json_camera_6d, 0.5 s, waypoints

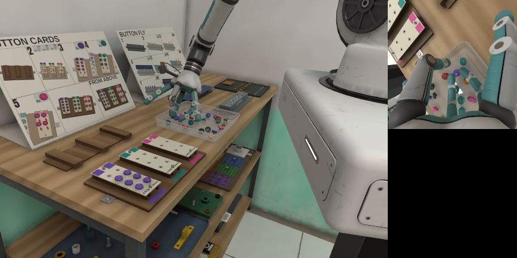R -62 -48 945, -35 93 -6, 41 22 88, 27, tips 0 -19 145, 104 -34 137, 15 17 146, -15 17 146, -104 -34 137. Base. Camera 393, 8 -91 -41
{"arm": {"position": [-0.062, -0.048, 0.945], "rotation": [-0.838, -0.287, 0.464, 0.414, 0.218, 0.884], "gripper": 0.027, "thumb": [0.000, -0.019, 0.145], "index": [0.104, -0.034, 0.137], "middle": [0.015, 0.017, 0.146], "ring": [-0.015, 0.017, 0.146], "little": [-0.104, -0.034, 0.137]}, "base": [0.000, 0.000, 0.000]}

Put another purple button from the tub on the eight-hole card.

{"arm": {"position": [-0.063, -0.061, 0.929], "rotation": [-0.843, -0.284, 0.457, 0.404, 0.227, 0.886], "gripper": 0.024, "thumb": [0.000, -0.019, 0.145], "index": [0.104, -0.034, 0.136], "middle": [0.012, 0.017, 0.145], "ring": [-0.012, 0.016, 0.145], "little": [-0.107, -0.035, 0.134]}, "base": [0.000, 0.000, 0.000]}
